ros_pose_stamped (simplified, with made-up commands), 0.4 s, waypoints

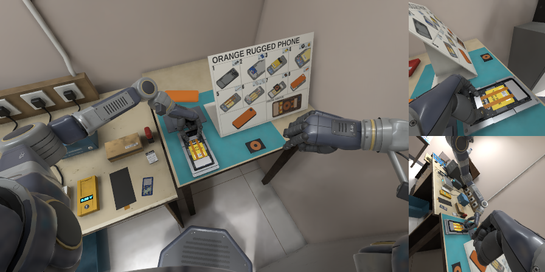R 350 -172 222, 23 40 -89, 11 90 43, 0, tips 21 44 80, 17 48 124, 6 43 74, -10 40 66, -22 39 60. L 477 92 34, -37 -20 -91, -47 88 0, 15, tips 15 -26 124, 15 -68 125, 7 -44 68, -10 -42 59, -22 -41 54. Base. Head 6 56. Camera 104 7 602, 55 6 -83, 11 -99 0
right_pose: {position: {x: 0.3496, y: -0.1720, z: 0.2224}, orientation: {x: 0.078, y: 0.969, z: 0.212, w: 0.100}}
right_gripper: {position: 0.0000}
right_thumb: {thumb_x: 0.0212, thumb_y: 0.0441, thumb_z: 0.0803}
right_index: {index_x: 0.0174, index_y: 0.0475, index_z: 0.1241}
right_middle: {middle_x: 0.0058, middle_y: 0.0434, middle_z: 0.0741}
right_ring: {ring_x: -0.0102, ring_y: 0.0403, ring_z: 0.0660}
right_little: {little_x: -0.0223, little_y: 0.0387, little_z: 0.0599}
left_pose: {position: {x: 0.4766, y: 0.0921, z: 0.0342}, orientation: {x: 0.237, y: -0.947, z: 0.052, w: 0.210}}
left_gripper: {position: 0.0154}
left_thumb: {thumb_x: 0.0152, thumb_y: -0.0259, thumb_z: 0.1243}
left_index: {index_x: 0.0152, index_y: -0.0682, index_z: 0.1253}
left_middle: {middle_x: 0.0068, middle_y: -0.0444, middle_z: 0.0676}
left_ring: {ring_x: -0.0103, ring_y: -0.0419, ring_z: 0.0594}
left_little: {little_x: -0.0218, little_y: -0.0406, little_z: 0.0535}
base: {forward: 0.0000, left: 0.0000, turn_left: 0.000}
head: {pan: 0.106, tilt: 0.979}

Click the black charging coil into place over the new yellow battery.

right_pose: {position: {x: 0.3495, y: -0.1720, z: 0.2222}, orientation: {x: 0.079, y: 0.969, z: 0.213, w: 0.100}}
right_thumb: {thumb_x: 0.0212, thumb_y: 0.0439, thumb_z: 0.0807}
right_index: {index_x: 0.0174, index_y: 0.0476, index_z: 0.1241}
right_middle: {middle_x: 0.0058, middle_y: 0.0429, middle_z: 0.0746}
right_little: {little_x: -0.0223, little_y: 0.0387, little_z: 0.0598}
left_pose: {position: {x: 0.4763, y: 0.0926, z: 0.0395}, orientation: {x: 0.237, y: -0.947, z: 0.052, w: 0.210}}
left_gripper: {position: 0.0203}
left_thumb: {thumb_x: 0.0152, thumb_y: -0.0227, thumb_z: 0.1246}
left_index: {index_x: 0.0152, index_y: -0.0705, index_z: 0.1255}
left_middle: {middle_x: 0.0058, middle_y: -0.0442, middle_z: 0.0713}
left_ring: {ring_x: -0.0103, ring_y: -0.0417, ring_z: 0.0630}
left_little: {little_x: -0.0215, little_y: -0.0395, little_z: 0.0586}
head: {pan: 0.103, tilt: 0.977}
